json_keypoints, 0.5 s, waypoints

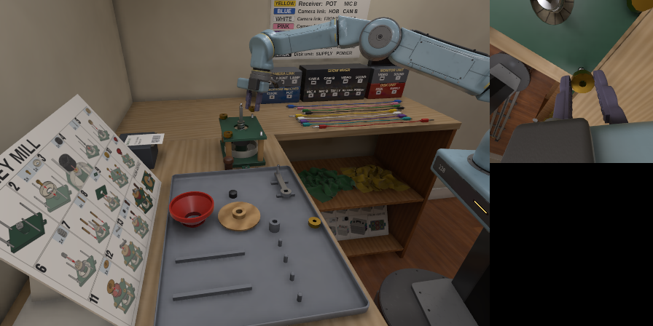R 754 -196 139, 12 19 -97, 86 -51 0, 27. Camera 710 713 451, 8 -86 -50, -100 -9 0
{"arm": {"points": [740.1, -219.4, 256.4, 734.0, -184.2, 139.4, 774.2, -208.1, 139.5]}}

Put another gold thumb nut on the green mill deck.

{"arm": {"points": [738.9, -217.4, 247.7, 737.6, -183.4, 130.8, 771.3, -206.8, 130.8]}}
